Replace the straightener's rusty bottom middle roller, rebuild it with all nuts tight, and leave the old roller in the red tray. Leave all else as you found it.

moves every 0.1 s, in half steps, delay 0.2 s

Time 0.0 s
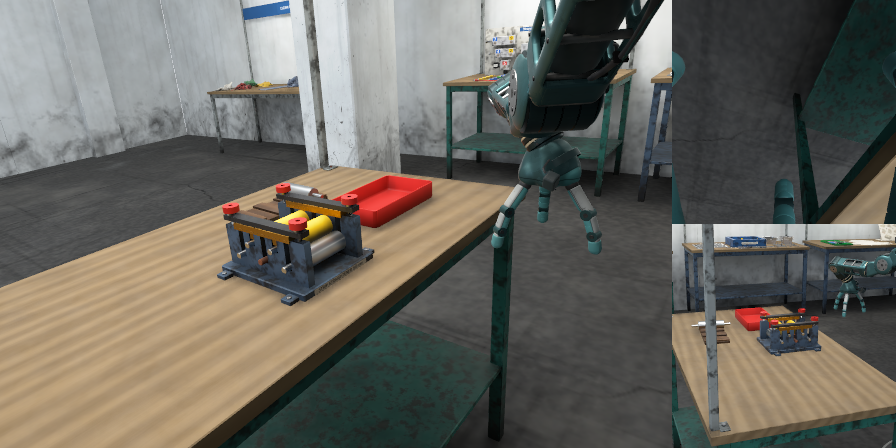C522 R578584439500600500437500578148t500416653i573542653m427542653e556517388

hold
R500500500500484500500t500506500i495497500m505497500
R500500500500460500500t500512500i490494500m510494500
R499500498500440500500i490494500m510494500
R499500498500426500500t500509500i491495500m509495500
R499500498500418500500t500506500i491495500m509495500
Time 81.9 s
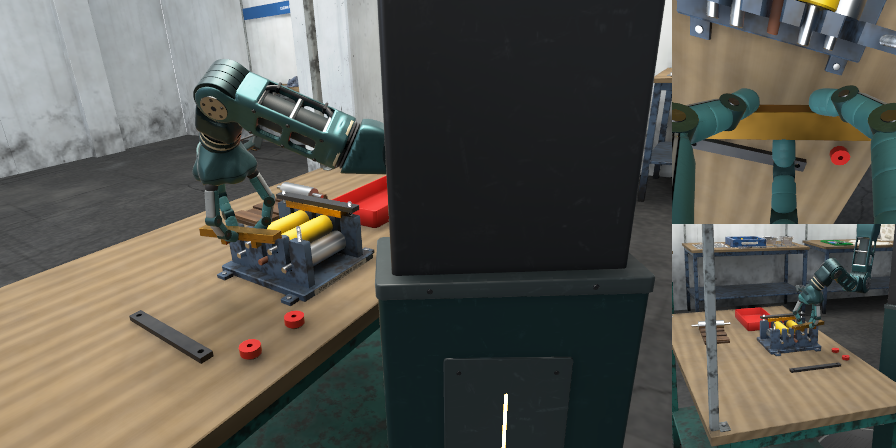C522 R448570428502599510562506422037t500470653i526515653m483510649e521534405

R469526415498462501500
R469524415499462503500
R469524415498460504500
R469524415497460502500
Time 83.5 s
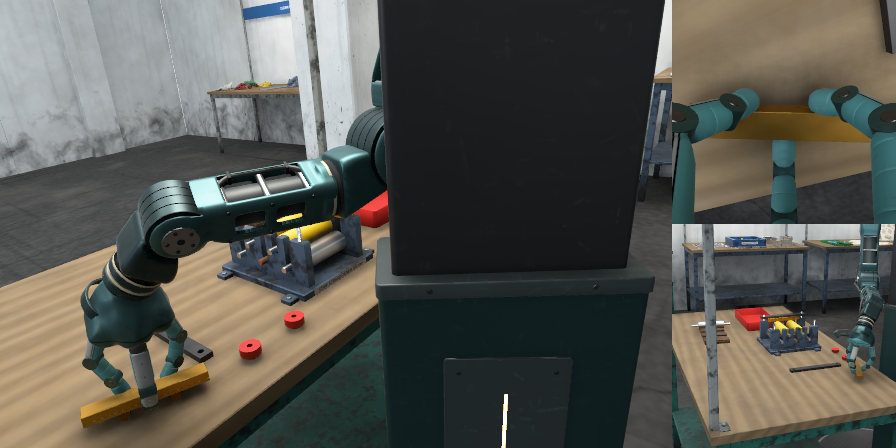C522 R428595371492600506600508496037t500470654i526515652m483510649e510531394

Rt500499500i501500500m499500500
R499502503t500499500
R499500503t500498500i502501500m499501500
R501494502t500497500i503501500m499501500
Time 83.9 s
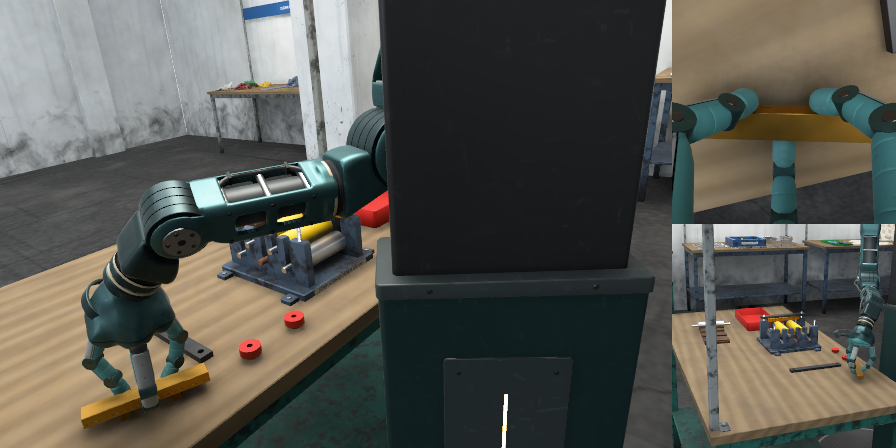C522 R428595371492600506600508496038t500469653i527515653m481511650e510531394

R501474502t500497500i503502500m498501500
R503454505500502500500
R518448534500510500500i501500500
R533452567500520500500t500501500i498499500m496502501
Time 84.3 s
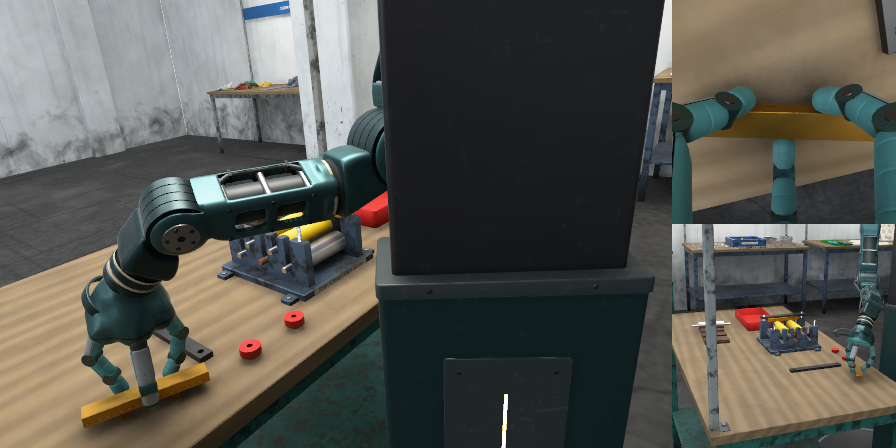C522 R428593372492600505600508496044t500466653i529517653m479512650e510531394

R544462591499526498500t500501499m495503502
R547468599499528498500t500502499m495503502
R548472600498530497500
R547472599498530497500m498501501
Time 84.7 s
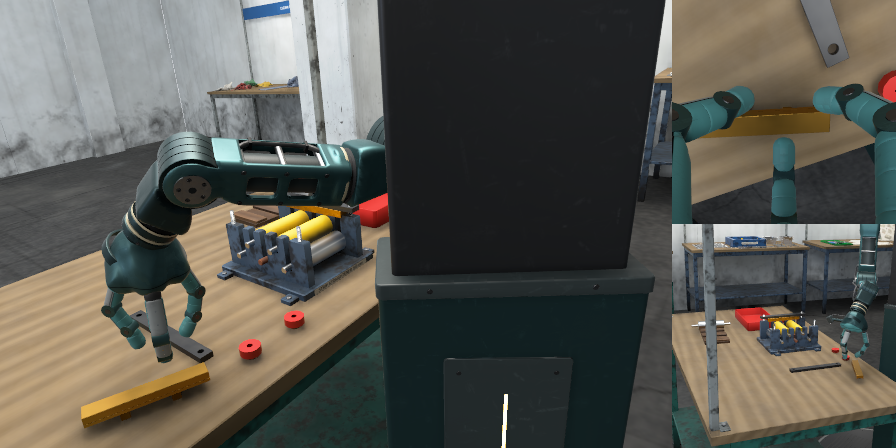C522 R433583383493600506598508484046t500466653i529517653m476514651e517533399

R547472599501532497500
R547472599501534497500
R547474599499536498500
R548474600499536498500
